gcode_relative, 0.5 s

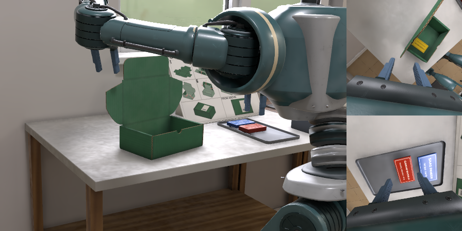R 452 -395 82, 0 0 -100, 99 -17 0, 66. L 574 177 264, 11 -28 -95, -92 -40 1, 50. Base. Camera -579 1004 465, 70 -67 -23, -69 -73 3

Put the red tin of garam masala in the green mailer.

T1 G91 G1 X1.2 Y-1.4 Z-56.7 A0.0 B0.0 C-0.5 S65.9
